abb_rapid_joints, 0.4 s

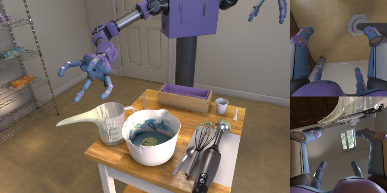R joints 2 67 96 8 -38 48, 715 -705 253, 90 -42 -13, 33 43 84, 150, tips 0 -85 179, 85 0 179, 0 85 179, -85 0 179. L joints 24 121 134 -86 107 -88, 328 363 347, 0 0 -100, 0 -100 0, 195, tips 0 110 179, 110 0 179, 0 -110 179, -110 0 179. Camera 1495 -614 626, -85 16 -51, 21 98 -4
T_ROB_R: MoveAbsJ [1.5,67.3,96.2,8.1,-38.1,47.9], vmax, fine, tool0;
T_ROB_R: g_MoveTo 150.5;
T_ROB_R: Set_thumb [0.0,-85.0,178.9];
T_ROB_R: Set_index [85.0,0.0,179.0];
T_ROB_R: Set_middle [0.0,85.0,179.0];
T_ROB_R: Set_ring [-85.3,0.0,179.0];
T_ROB_L: MoveAbsJ [23.9,121.1,133.5,-85.6,107.0,-87.9], vmax, fine, tool0;
T_ROB_L: g_MoveTo 195.4;
T_ROB_L: Set_thumb [0.0,109.8,178.8];
T_ROB_L: Set_index [109.9,0.0,178.8];
T_ROB_L: Set_middle [0.0,-109.9,178.8];
T_ROB_L: Set_ring [-109.9,0.0,178.8];

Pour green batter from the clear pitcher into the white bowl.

T_ROB_R: MoveAbsJ [13.0,56.4,100.3,23.3,-68.8,45.2], vmax, fine, tool0;
T_ROB_R: Set_thumb [0.0,-84.7,178.7];
T_ROB_R: Set_index [84.7,0.0,178.5];
T_ROB_R: Set_middle [0.0,84.7,178.5];
T_ROB_R: Set_ring [-84.8,0.0,178.5];
T_ROB_L: MoveAbsJ [23.9,121.0,133.5,-85.7,107.1,-87.8], vmax, fine, tool0;
